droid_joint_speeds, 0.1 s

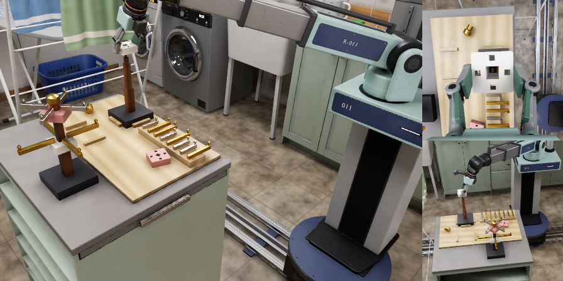R joints 40 103 163 152 -20 -85 -132, 629 -589 263, 1 -46 -89, -100 0 0, 55. Torso joints 654. Base. Camera 1222 390 635, -60 -60 -53, -72 69 4

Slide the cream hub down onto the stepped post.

[0.00, -0.06, -0.006, -0.005, 0.00, 0.06, 0.02, 0.53, 0.000, 0.000, 0.000, 0.00]
